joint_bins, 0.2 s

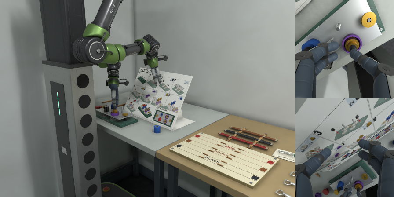R joints 1 -41 138 35 -57 116, 318 -172 228, 30 -1 -96, -63 -76 -18, 51, tips 0 -35 145, 12 33 146, -12 33 147. L joints -59 -25 112 40 -78 99, 137 -17 102, -1 -2 -100, -70 -72 2, 20, tips 0 18 143, 12 -20 147, -12 -20 147. Torso joints 791. Base. Camera -686 -1026 500, 71 65 -28, 68 -74 -1

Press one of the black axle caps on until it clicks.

128 128 128 128 128 128 103 128 128 128 128 128 128 128 128 128 128 127 135 127 123 132 50 128 129 129 128 128 128 128 128 128 128 128 128 128
